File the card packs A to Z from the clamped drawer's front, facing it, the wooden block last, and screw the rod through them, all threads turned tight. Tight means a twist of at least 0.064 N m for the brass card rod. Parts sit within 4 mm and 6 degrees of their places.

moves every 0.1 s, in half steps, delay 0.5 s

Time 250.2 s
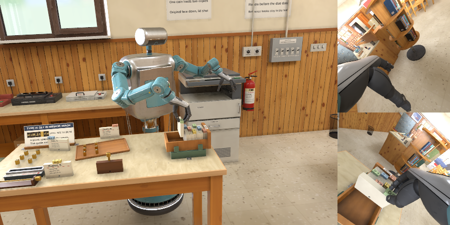C517 R512609556500600508599500510013t515533624i521560625m504561625e433583584 L604605702500600500407500537096t515512623i521394624m504394625e561582778

R500550500
R499554502
R499548502
R500534500
R504520499
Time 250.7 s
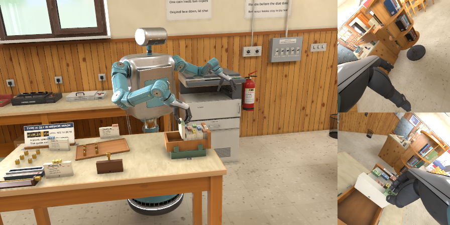C517 R514613556504599510599495511013t515533624i521560625m504561625e432585585 L604605702500600500407500537096t515512623i521394624m504394625e561582778

R508510500
R508504502
hold
hold
hold
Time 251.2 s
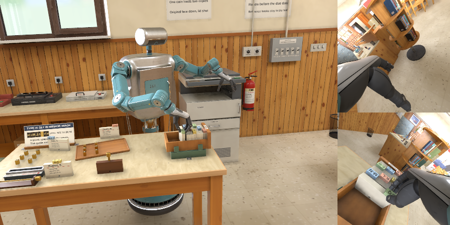C517 R514625557504599510599495511013t515533624i521560625m504561625e432590587 L604605702500600500407500537096t515512623i521394624m504394625e561582778

Rt500509498i500494498m500497499
Rt499500500i500499500m500499500
Rt500499500i500501500m500501500
Rt500499500i500502500m500502500
Rt500499500i500503500m500503500
R498496499t500501500i500499500m500499500
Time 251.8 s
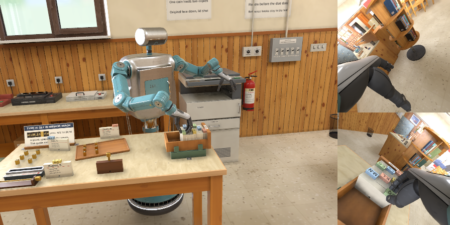C517 R515625557504599510599495511013t515533624i521560625m504561625e433590588 L604605702500600500407500537096t515512623i521394624m504394625e561582778

R486472496500506500500t500496500i500505500m500505500
R472448490500512500500t500491500i500509500m500509500
R443452483500520500500
R415470477499524502500
R399488473501528502500
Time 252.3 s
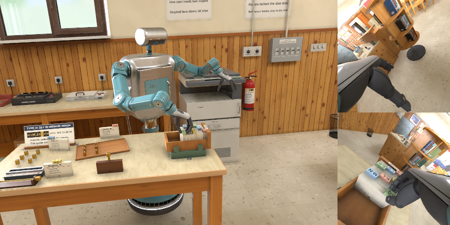C517 R515625557504599510599495511017t515530624i521563625m504563625e433590588 L604605702500600500407500537096t515512623i521394624m504394625e561582778

R396496470501530502500
R394500470499530502500
R394500470499530502500
R394502470499530504500
R394502470499530504500
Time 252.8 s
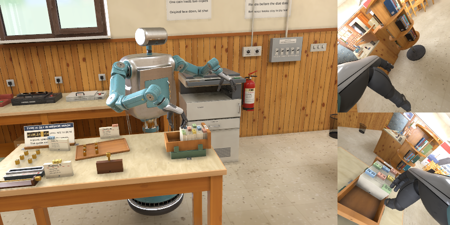C517 R504616554504600509600496498034t515522624i521572626m504572625e421589586 L604605702500600500407500537096t515512623i521394624m504394625e561582778

R394500470499530502500
R394500470499530502500e414466527
R394500470499530502500
R394500472499530502500
R394502472499530504500
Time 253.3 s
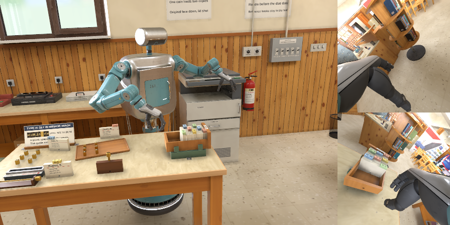C517 R476616546505600507596498471036t515522624i521572626m504572625e397589589 L604605702500600500407500537096t515512623i521394624m504394625e561582778

R394502470499530504500
R394500470499530502500
R396498470499528502500e461474531
R396500470499528504500e475512531
R392504469501530504500
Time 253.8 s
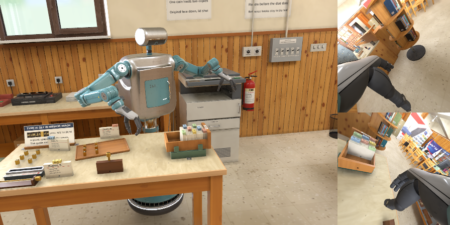C517 R448616538505600505584499446036t515522624i521572626m504572625e375580597 L604605702500600500407500537096t515512623i521394624m504394625e561582778

R392502469499532504500
R394500472499532504500
R392502471499530504500
R392502469499530502500
R394502470499530502500
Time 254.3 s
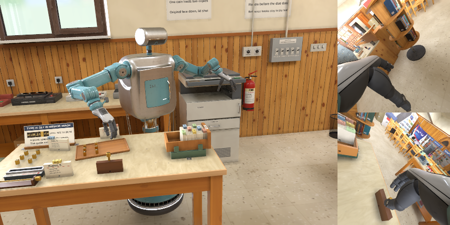C517 R421616530504600503567500426036t515522624i521572626m504572625e362572605 L604605702500600500407500537096t515512623i521394624m504394625e561582778

R394502470499530504500e496490501
R394504470499530504500
R398508471499530504500
R415528475499528504500
R435550481499526504500
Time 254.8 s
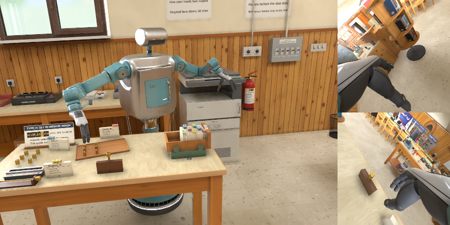C517 R393616522503600502544500410036t515522624i521572626m504572625e360577610 L604605702500600500407500537096t515512623i521394624m504394625e561582778

R462560488499516502500
R483556493
R494536498499502502500
hold
hold
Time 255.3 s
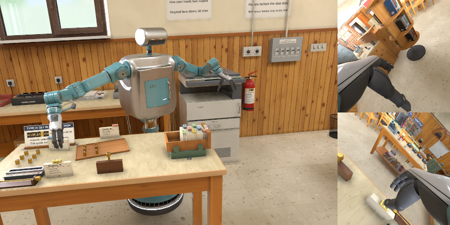C517 R365620515501600501517501401036t515522624i521572626m504572625e360575609 L604605702500600500407500537096t515512623i521394624m504394625e561582778

hold
hold
R502520501t500502500i500498500m500499500
R502538501498498499500t501508499i499494499m500497499
R500542500t500502500i500498500m500499500
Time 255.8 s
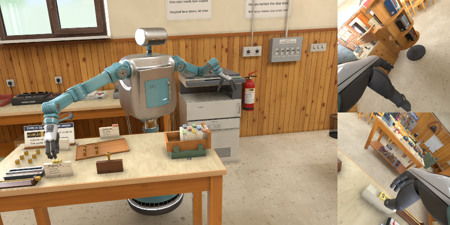C517 R361630513500600501511501401036t515522624i521572626m504572625e362578608 L604605702500600500407500537096t515512623i521394624m504394625e561582778

R501532498t501509498i500495499m500497499
R500520500t500498500i500501500m500499500
hold
Rt499496501
Rt500500501i500499501m500498501
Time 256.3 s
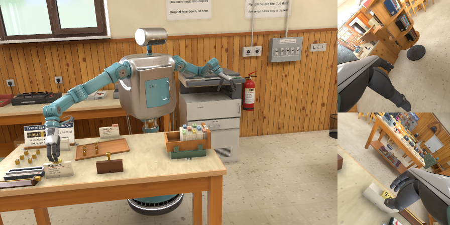C517 R361635514500600500512500401029t515525624i521569625m504570625e363579608 L604605702500600500407500537096t515512623i521394624m504394625e561582778

Rt500503500i500496500m500496500
Rt500504500m500495500
Rt500505500i500494500m500495500
Rm500495500
Rt500504500i500496500m500495500
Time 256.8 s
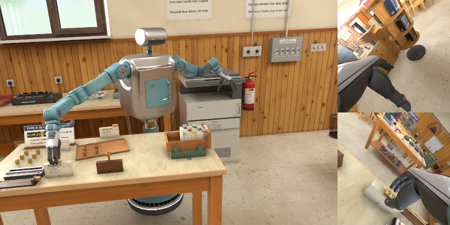C517 R361638513500600500512500401029t515525624i521569625m504569625e364582608 L604605702500600500407500537096t515512623i521394624m504394625e561582778

Rt500504500i500494500m500495500
Rt500499500m500498500
Rt500501500i500499500
Rt500509498i500496498m500498499
Rt501518495i500493497m500496498
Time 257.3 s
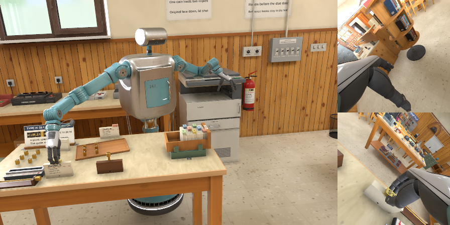C517 R361638513500600500512500401017t516530624i521562626m504562625e364582608 L604605702500600500407500537096t515512623i521394624m504394625e561582778

Rt502522492i499489495m501494497
Rt502520493
Ri499487495m501492497
hold
hold
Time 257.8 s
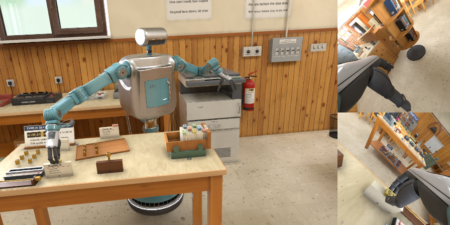C517 R361638513500600500512500401014t515531625i521560625m504560626e364582608 L604605702500600500407500537096t515512623i521394624m504394625e561582778

R500470500
R500438500
R502410499
R502402501
R505396505
R509398513500498500500
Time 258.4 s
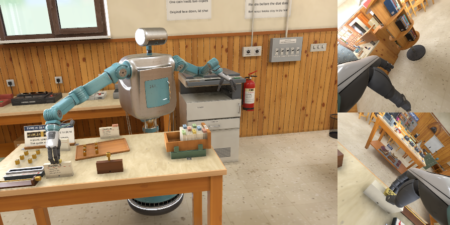C517 R361638514500600500512500401013t516532624i521560625m505560625e363581608 L604605702500600500407500537096t515512623i521394624m504394625e561582778

R517410523500486500500
R524424533500474500500
R532444544502466501500
R538460553502464501500e491512518
R542474561502462501500
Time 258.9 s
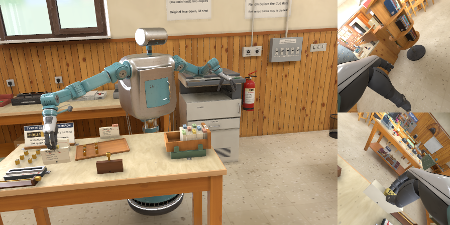C517 R362614514500600500512500401013t516532624i521560625m505560626e359573609 L604605702500600500407500537096t515512623i521394624m504394625e561582778

R545486564500462500500
R547494564501462498500
R549500565502462499500
R549502565502462501500
R549502565502464501500
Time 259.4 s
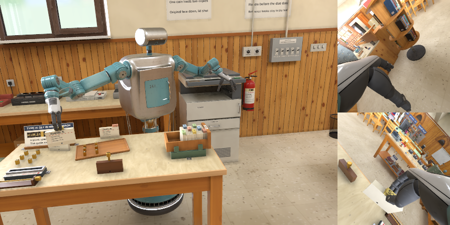C517 R368599523500600499533500406013t516532624i521560625m505560626e358574612 L604605702500600500407500537096t515512623i521394624m504394625e561582778

R548502567502464499500
R548502567502462499500e498518522
R549502565501462498500e499514520
R549502565501462498500
R551502565502462499500
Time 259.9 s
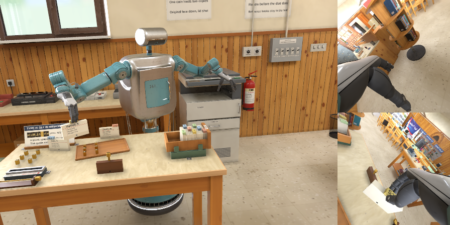C517 R380596540499600499563500422013t516532624i521560625m505560626e357582619 L604605702500600500407500537096t515512623i521394624m504394625e561582778

R546500560502466499500
R529502539502478499500
hold
R504500501
hold
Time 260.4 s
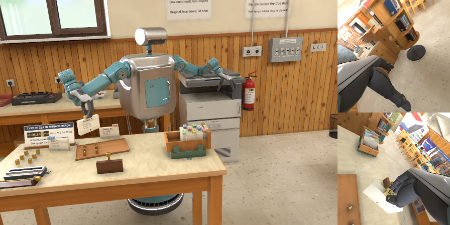C517 R392596557500600499585500447013t516532624i521560625m505560626e357588624 L604605702501600500407501537096t515512623i521394624m504394625e561582778

hold
R500500500
B500501501
B502504508
B506510521
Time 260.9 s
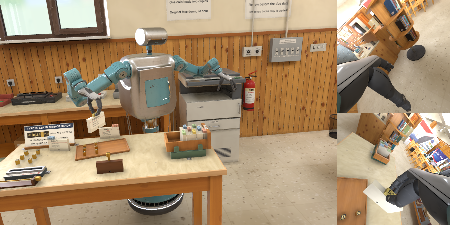C517 R399597565500600500592500461013t516532624i521560625m505560626e357589626 L604605702500600500407500537096t515512623i521394624m504394625e561582778

B510517536
B514523548
B516528559
B517532566
B518534570
B519534570
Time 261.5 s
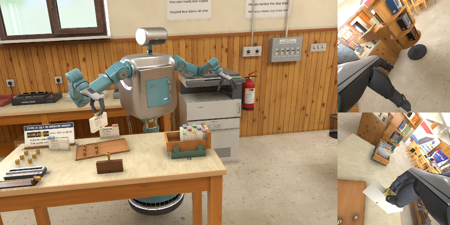C517 R404597564501600500593500464013t516532624i521560625m505560626e362589623 L605605707501600500406501534096t515512623i521394624m504394625e561582781

B518533568
B516530562
Rm500491496 B513525553
B511519540
B507512527
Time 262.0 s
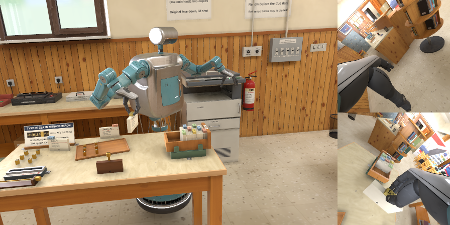C517 R454597559500600501599500486013t516532624i521560625m505560626e399589607 L618605743501600500401501512096t515512623i521394624m504394625e558582806

B503505512
hold
hold
hold
hold
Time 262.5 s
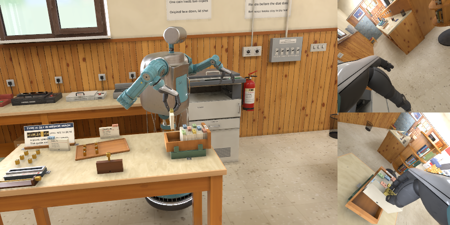C517 R503597565500600500600500508012t516532624i521560625m504560625e438589600 L622606781500600500400500490096t515512623i521394624m504394625e549582828

hold
hold
R501524502499498498500
R505550505499496496500
R507560506499496496500
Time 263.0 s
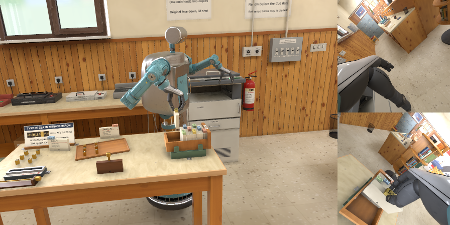C517 R506597566500600500600500510012t516532624i521560625m504560625e441589599 L622605784500600500401500488096t515512623i521394624m504394625e548582830

R507558504497496495500
R503556503
R500556500
R500556500
R500556500
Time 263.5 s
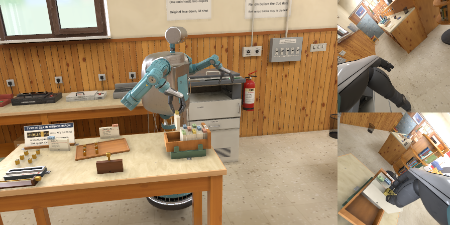C517 R507603567502600500599498511012t516532624i521560625m504560625e441594603 L622605784500600500401500488096t515512623i521394624m504394625e548582830

R500548500
R500534500
R504520501
R510510501
hold
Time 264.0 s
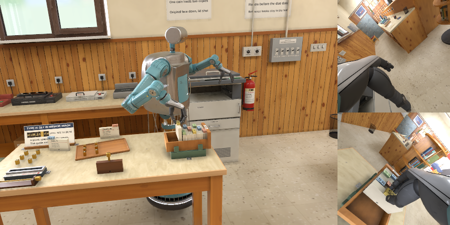C517 R508617567504600499599496513012t516532624i521560625m504560625e440599608 L622605784500600500401500488096t515512623i521394624m504394625e548582830

hold
hold
Rt501515495i500491497m500494497
Rt500505499i500497499m500498499
Rt500499500i500501500m500501500
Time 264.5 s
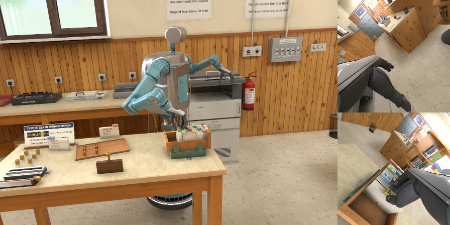C517 R509625567504600499599496513012t516532624i521560625m504560625e440602611 L622605784500600500401500488096t515512623i521394624m504394625e548582830

Rt500499500m500501500
Rt500498500i500502500m500502500
R500496500500502500500t500498500i500502500m500502500
R498484499502516501500t500495500i500506500m500507500
R494472498501528502500t500498500i500502500m500503500
R487466494501536502500t500494500i500507500m500507500
R479470492501538502500t499495500i500506500m500506500
R472478488501538502500
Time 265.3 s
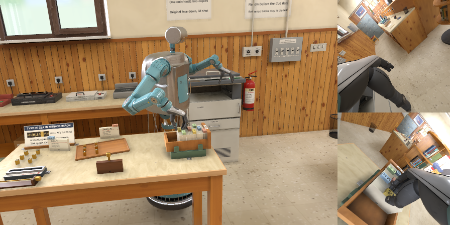C517 R510625567504600499599496513017t516530624i521562625m504562626e440602611 L622605784500600500401500488096t515512623i521394624m504394625e548582830

R467484485501536502500i500503500
R465490484501536502500
R467494485501534502500t500499500
R480496490499522502500
R493500496
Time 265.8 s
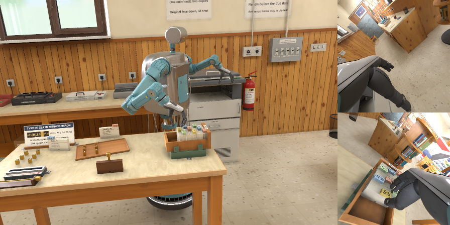C517 R505618565502600499598498482033t515523625i521571625m504571626e438602614 L622605784500600500401500488096t515512623i521394624m504394625e548582830

hold
R500500500
hold
B500500498
B501502491
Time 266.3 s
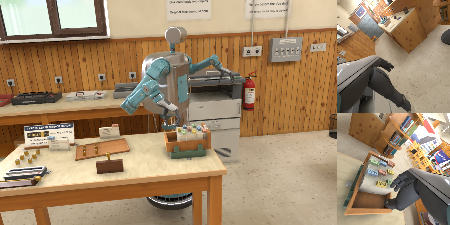C517 R499616563500600500592500460035t515522625i521572625m504572626e436603617 L622605784500600500401500488096t515512623i521394624m504394625e548582830

B503504481
B504507472
B505509463
B507511454
B509512446
B510514440
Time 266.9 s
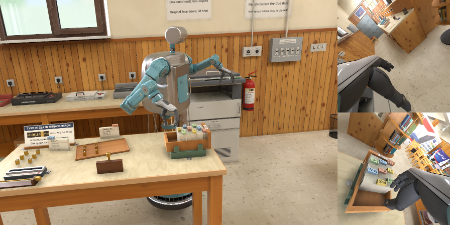C517 R495616563500600500591500458036t515521625i521572625m504572626e434602619 L624605781501600500400501491096t515512623i521394624m504394625e552582829

B510515434
B511516429
B512517425
B512518422
B512518420
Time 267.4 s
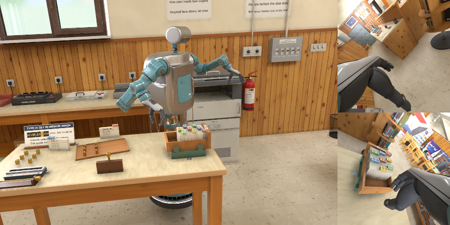C517 R477616568500600500583500444036t515521625i521572625m504572626e427603631 L639605763500600500400500507096t515512623i521394624m504394625e572582823

B512518420
B513517422
B513517424
B512517426
B510516430
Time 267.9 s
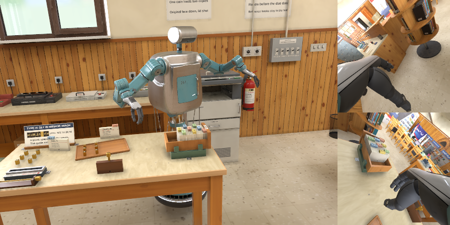C517 R447616584500600500564500423036t515521625i521572625m504572626e417603658 L658605725500600500406500534096t515512623i521394624m504394625e609582803

B509514436
B509513443
B508512451
B506510458
B505507467
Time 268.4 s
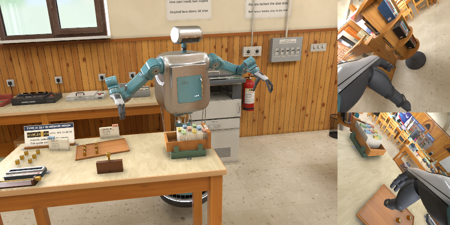C517 R422616608500600500538500408036t515521625i521572625m504572626e415603688 L665605682500600500420500560096t515512623i521394624m504394625e641582770

B504505476
B502503486
hold
hold
hold
